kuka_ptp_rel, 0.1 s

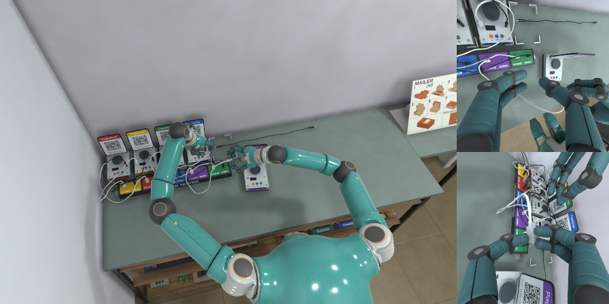R joints 92 32 -51 96 -122 56 -117, 574 148 245, 45 70 -55, 77 1 64, 7, tips 0 -14 130, 12 10 131, -12 10 131. L joints 103 68 -62 70 -70 83 -70, 628 241 272, 20 -42 -89, -18 -90 39, 18, tips 0 18 146, 12 -17 147, -12 -17 146. Torso joints 435. Base. Camera -212 320 1388, 58 -12 -80, -22 -98 -1

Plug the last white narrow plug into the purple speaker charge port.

R: PTP_REL {A1 0.11, A2 -0.12, A3 -0.13, A4 -0.66, A5 -0.07, A6 -0.40, A7 -0.64}
R: GRIP(0.0)
L: PTP_REL {A1 -1.02, A2 1.23, A3 1.08, A4 1.71, A5 2.11, A6 -1.22, A7 3.10}
